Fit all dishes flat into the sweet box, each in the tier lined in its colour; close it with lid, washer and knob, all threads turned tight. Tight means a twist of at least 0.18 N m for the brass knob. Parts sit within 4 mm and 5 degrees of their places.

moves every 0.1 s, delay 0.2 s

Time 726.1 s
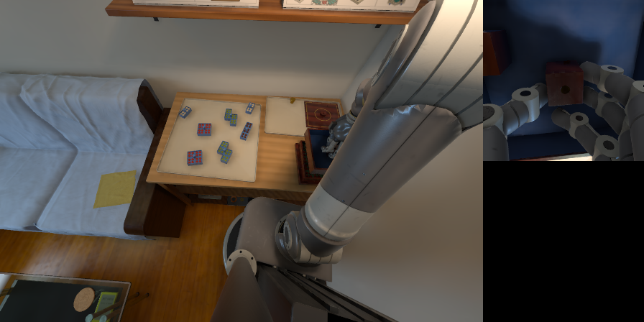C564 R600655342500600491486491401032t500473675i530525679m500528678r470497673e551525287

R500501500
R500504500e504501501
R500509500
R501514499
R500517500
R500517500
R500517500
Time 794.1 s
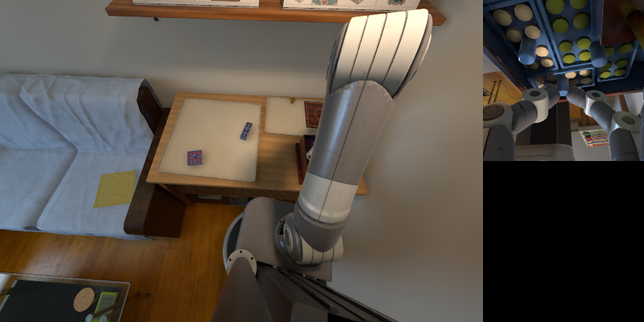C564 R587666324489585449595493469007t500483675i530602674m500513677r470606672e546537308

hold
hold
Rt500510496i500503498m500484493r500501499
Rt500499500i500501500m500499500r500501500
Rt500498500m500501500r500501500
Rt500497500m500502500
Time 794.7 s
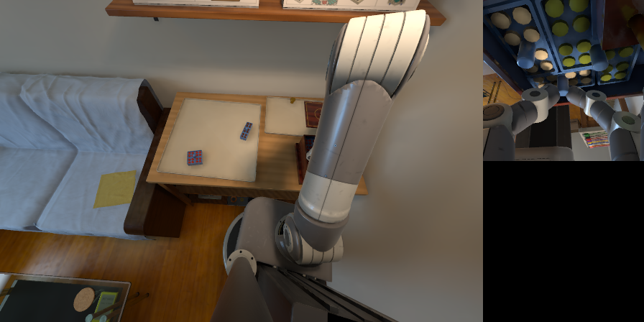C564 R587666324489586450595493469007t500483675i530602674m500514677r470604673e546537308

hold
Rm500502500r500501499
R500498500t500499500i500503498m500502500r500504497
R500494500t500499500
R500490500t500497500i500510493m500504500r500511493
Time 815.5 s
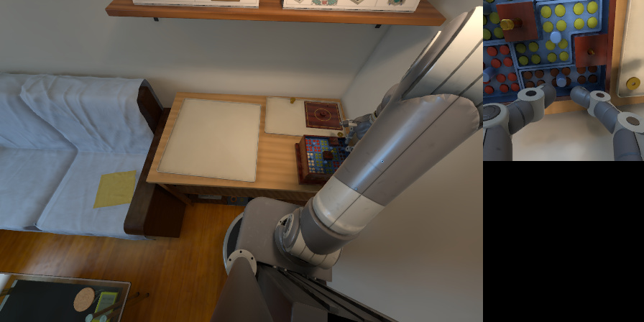C564 R624659351501600505521494598016t500479675i530615664m500519678r470616664e566530293

Ri500504496
Rt500490504m500510504
Rt500468508i500501499m500533507r500501500
Rt500444504i500503497m500550504
Rt500440497m500559497
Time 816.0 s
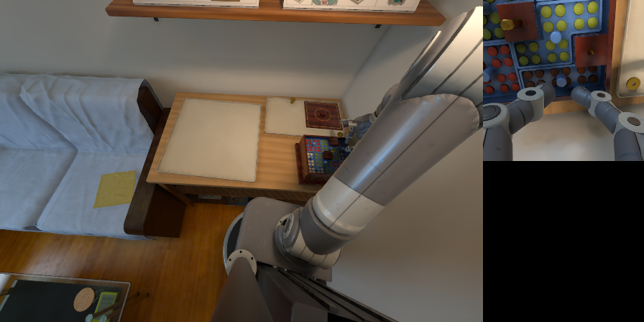C564 R624659351501600505521495598027t500474678i530622659m500524680r470624657e566530293

Rt500455492m500543493
Rt500476493m500524494
Rt500488496
hold
Rt500502499i500502498m500496500
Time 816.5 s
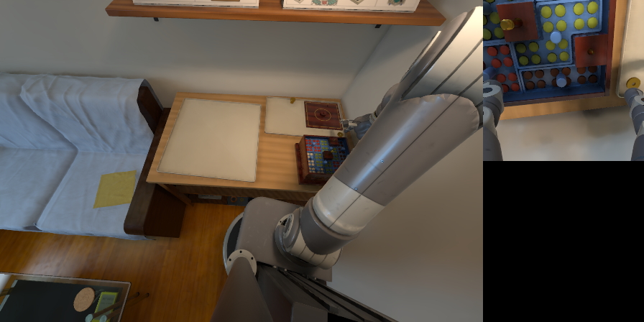C564 R624659351501600505521495598152t500411677i530622659m500589679r470625657e566530293

R500500501500499500500t500512500m500488500
R500499504500498500500
R500498511500496500500t500509498i500503497m500490499
R501498518500493499500t500508499m500490500
R501498525501491499500t500507499m500489499
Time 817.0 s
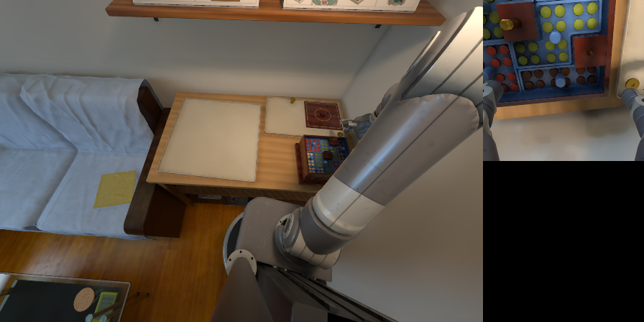C564 R624659351501600505520495598139t500417677i530621660m500579679r470625657e566530293

R501498529501490499500t500507500m500489500
R501498531501489499500t500507500m500489500
R501498531501488499500t500507500m500487500
R501498531501488499500t500508500m500488500
R502499531502489499500t500508500m500488500
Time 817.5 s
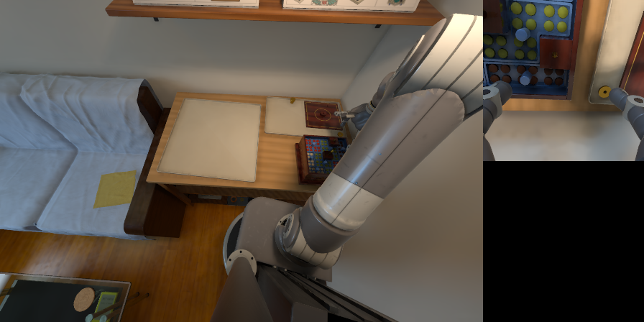C564 R624657367501600506500494600111t500428676i530621660m500562678r470625657e569535301

R502499531502489500500t500509500m500488496
R502499530502489500500t500509500m500488492
R501501530502489499500t500509500m500487486
R501502531501489499500t500510500m500489486
R501504532501489499500t500510500m500496493
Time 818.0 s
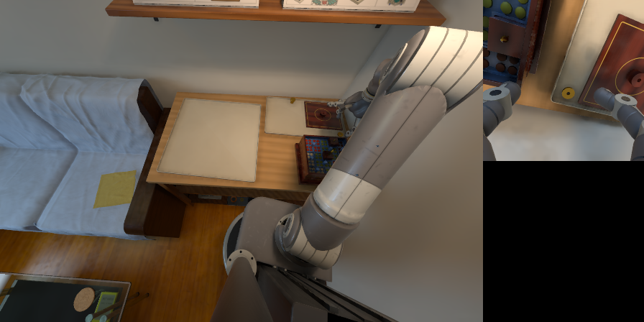C564 R625657384500600509478491597080t500439676i530621660m500542672r470625657e573542309

R502506531502488499500t500509497m500497495
R501507531502488500500t500511491
R501508531502489500500t500512486
R502510531502489499500t500512484
R501510531502489499500t500509493m500497499
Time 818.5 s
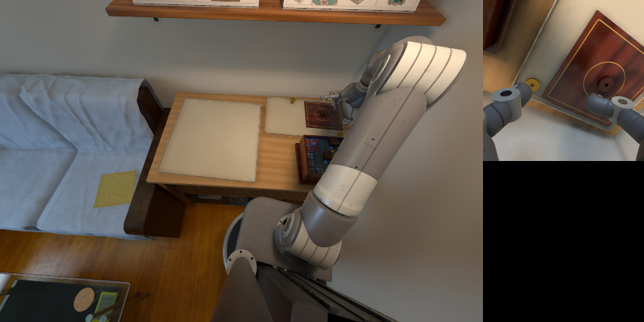C564 R625660401499599511457490590055t500455671i530621660m500533660r470625657e578553318

R502510531502489500500t500505503i500501499m500490497r500497502
R502511531502488500500t500497504i500504496m500501500r500500499
R502511531502488500500t500499496m500503501r500501499
R501511530502489500500t500499495
R501511526502491500500t500501495i500503497
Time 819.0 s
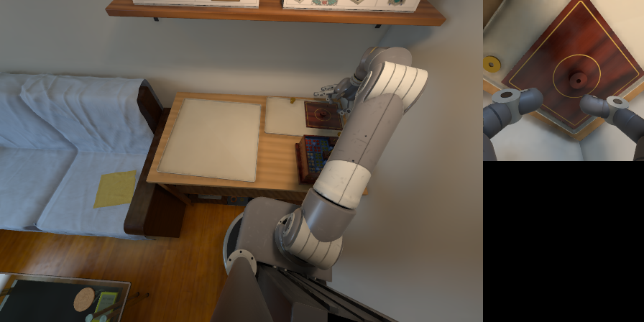C564 R626666418497599512438488578042t500464664i530620661m500529659r470623658e583570328

R501511520502493500500
R500511513502495500500
R500511507i500503497
R500511502i500503497
R500510501i500503497
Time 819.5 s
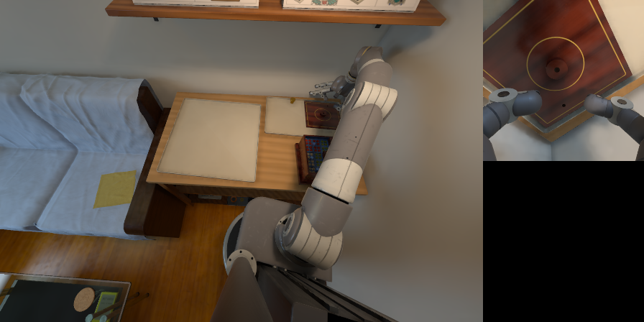C564 R627672429495599514428487568044t500465658i530618662m500532660r470625657e586584334

R500510500i500503497
R500511500i500504496
R500511500
R500510500i500506495
R501510500
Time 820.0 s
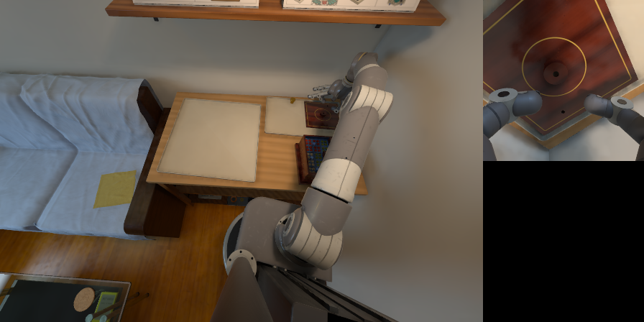C564 R626677430495599514428486568044t500465658i530616665m500532660r470625657e586586334

R501510499
R500509500i500505496
R500508500i500505496
R500506500i500505496
R500504500i500504496
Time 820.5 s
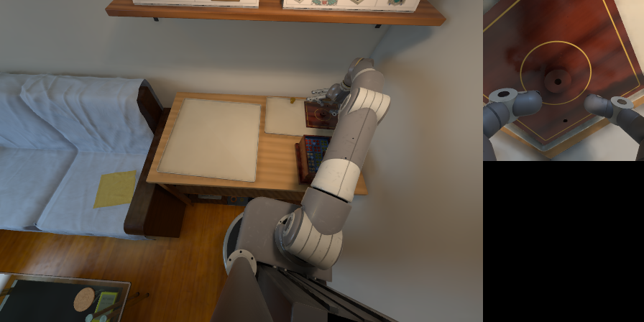C564 R627683430495599515428486568044t500465658i530619662m500532660r470625657e587589335

Ri500503497
hold
hold
R500503499
R499507499500499500500
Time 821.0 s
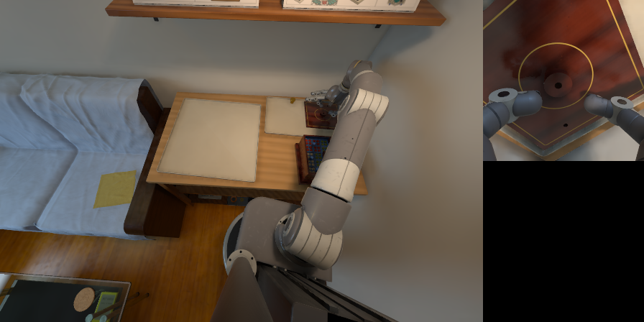C564 R627685430495599515428486568044t500465658i530624657m500532660r470625657e587589335

R499513499
R499516499t500504500m500496500
R500515500t500505499i500499501m500495499r500498501
R500510500t500504500i500501500m500497500r500499500
Rt500504499i500498501m500495498r500499501
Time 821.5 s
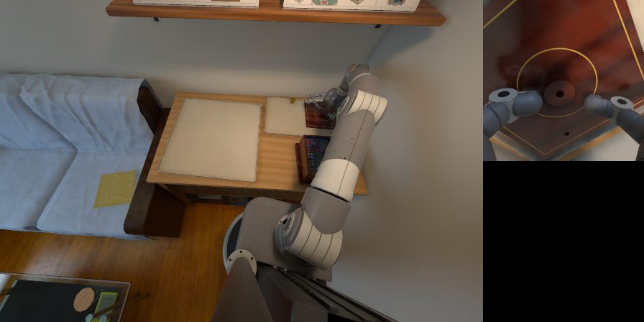C564 R626691429495599514428486568041t500466658i530624657m500531660r470625657e588592336

Rt500507498i500494505m500490496r500496504
Rt500508497i500491508m500488495r500493506
Rt500508497i500493506m500489496r500492506
R499500501t500512495i500495504m500484493r500492506
Ri500495504r500492506
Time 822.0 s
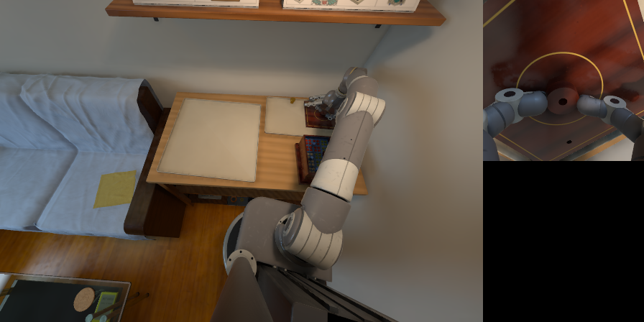C564 R626692429495599515428486568030t500471657i530616664m500524657r470620661e588593336

R500501500t500515493i500496503m500481492r500492505
Ri500497502r500492505
R500501500t500515493i500498501m500480492r500492505
R500501499r500492505
Ri500499501r500492505
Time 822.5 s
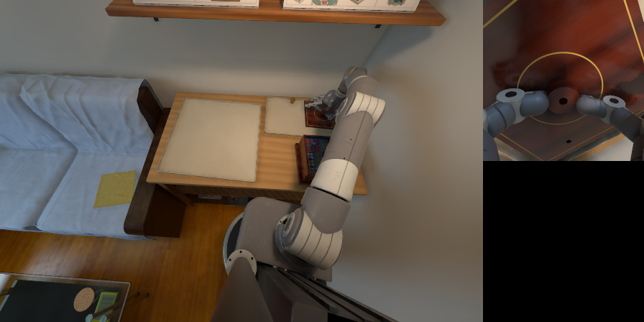C564 R626692430495599515428486568029t500472658i530609670m500524658r470607670e588593336

Ri500496502r500494503
R500494499
R500482499i500498501
R498467493i500496502r500498501
R495457482
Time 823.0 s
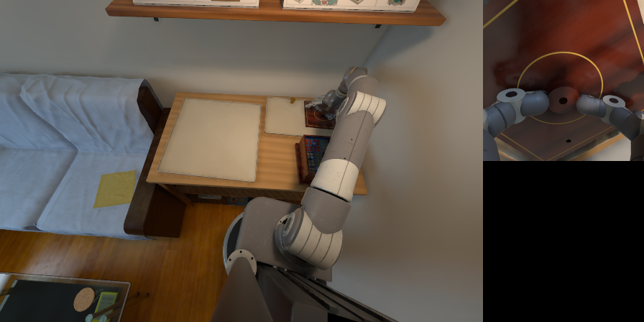C564 R626691429495599514428486568028t500472658i530604672m500524659r470597675e587590335

R492455471e490443479
R490459462500499501500i500497501m500479489r500498500e490441472
R488462456e489442467
R487461450500499501500i500497501r500499500e488443461
R485461446500499501500i500496502e486447457
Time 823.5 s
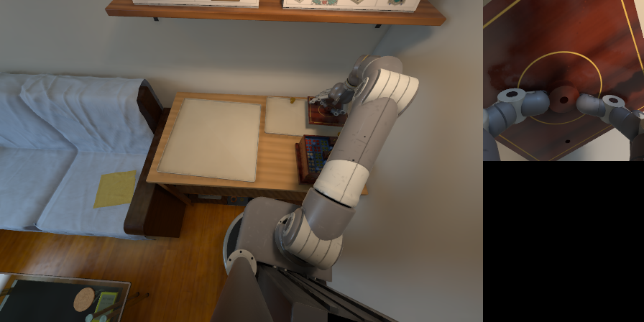C564 R623671418495599516427485567028t500473658i530600674m500524660r470595676e584567326

R485465444500499501500e484453455
R485471444500498502500e483459456
R485478444e484466457
R485483445499499501500e483471458
R485487444500499501500e482475459
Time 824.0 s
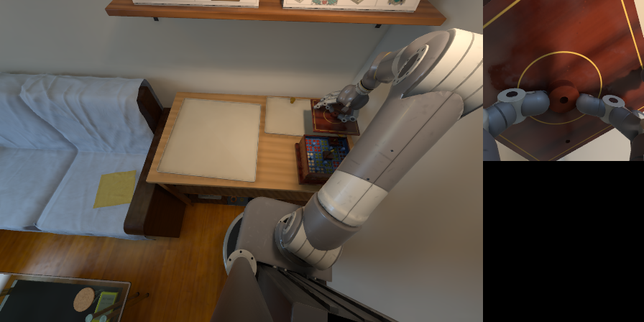C564 R615652386493598518426483565028t500473658i530595676m500524660r470594676e574535297

R485490444500499502500
R486493444
R486496447499499501500
R487499455499498501500
R490503464
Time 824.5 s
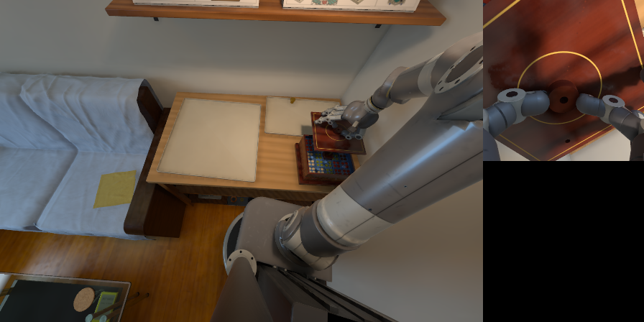C564 R607646356491598519425481563028t500473658i530595676m500524660r470594676e563523275

R495507478
R498509489500500501500
R499506496
hold
R500499500499500500500
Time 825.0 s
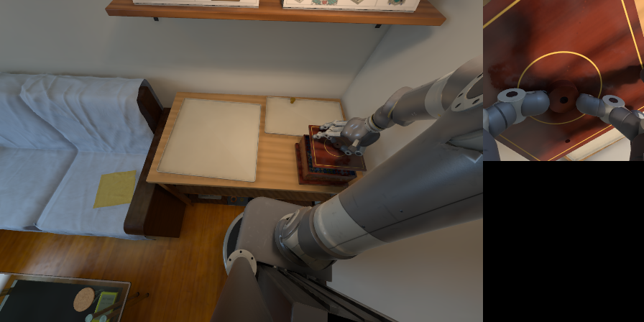C564 R603649342490598519424480562028t500473658i530595676m500524660r470594676e560521269

hold
hold
hold
R501498500499499500500
R501499500
